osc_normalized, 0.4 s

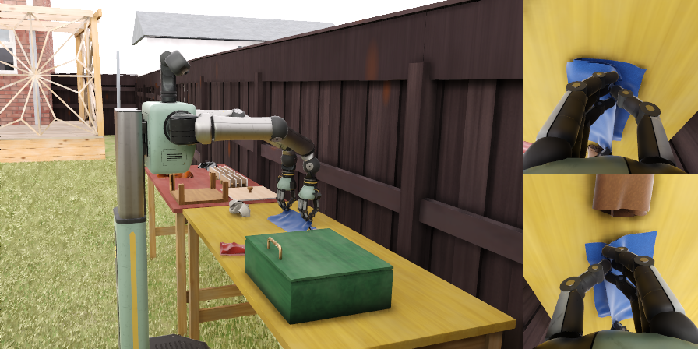R 644 -107 60, -4 -1 -100, -100 -8 4, 0, tips 0 -9 144, 23 -2 145, 0 8 148, -23 -3 145. L 624 105 60, -5 0 -100, 100 8 -5, 0, tips 0 9 145, 23 1 145, 0 -8 148, -23 2 145. Base. Camera -269 -2018 634, 33 93 -18, 94 -34 1

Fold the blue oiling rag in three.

[0.069, 0.007, -0.022, 0.000, 0.000, 0.000, 1.00, 0.000, 0.000, 0.000, 0.000, 0.000, 0.000, 0.000, 0.000, 0.000, 0.000, 0.000, 0.000, 0.071, 0.005, -0.022, -0.001, 0.006, -0.001, 1.00, 0.000, 0.000, 0.000, 0.000, 0.000, 0.000, 0.000, 0.000, 0.000, 0.000, 0.000, 0.000, 0.000, 0.000, 0.000]
